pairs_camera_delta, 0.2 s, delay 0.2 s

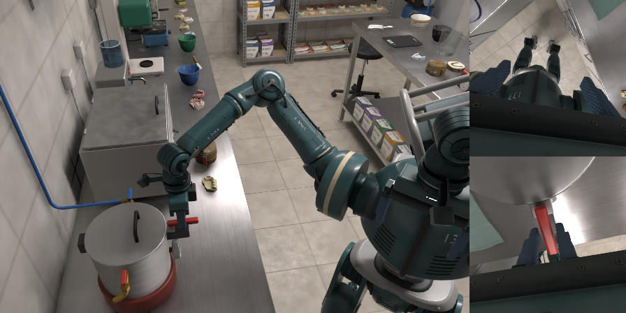R -142 167 1016, 0 78 63, -14 -62 77, 26. L 305 132 643, 0 77 63, -81 -37 45, 110. Camera 1931, -1 -78 -63

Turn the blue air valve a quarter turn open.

R: position x=-9 y=-26 z=-13 rotation rx=+0.3 ry=+3.1 rz=+3.0 grip=+6 | L: position x=+0 y=+0 z=+0
